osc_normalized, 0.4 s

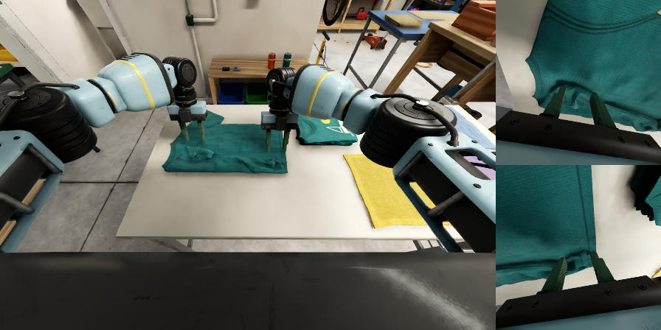R 566 -100 866, -41 -1 -91, 1 -100 1, 45. L 607 192 875, -27 0 -96, 1 -100 0, 45. Base. Head 0 55. Camera 185 0 1304, 57 0 -82, 0 -100 0

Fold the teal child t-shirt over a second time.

[0.170, -0.012, 0.146, 0.002, -0.364, 0.001, 0.23, 0.129, 0.006, 0.133, 0.005, -0.317, -0.001, 0.23, 0.000, 0.000, 0.000, 0.000, 0.000]
